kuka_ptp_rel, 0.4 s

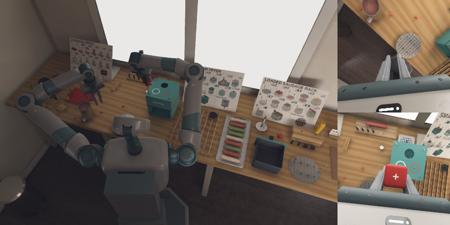R joints 117 11 -94 89 -86 94 -86, 649 6 356, 36 -12 -93, -30 -96 0, 42. L joints 125 56 -103 117 114 -96 93, 489 306 318, 0 0 -100, 55 -83 0, 21. Torso joints 669. Base. Camera -501 -205 1446, 62 4 -78, 2 -100 -4

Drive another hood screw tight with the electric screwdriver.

R: PTP_REL {A1 0.42, A2 -0.20, A3 0.27, A4 -0.67, A5 0.39, A6 0.46, A7 -1.00}
R: GRIP(32.1)
L: PTP_REL {A1 0.02, A2 0.04, A3 0.01, A4 0.05, A5 0.00, A6 0.00, A7 0.02}
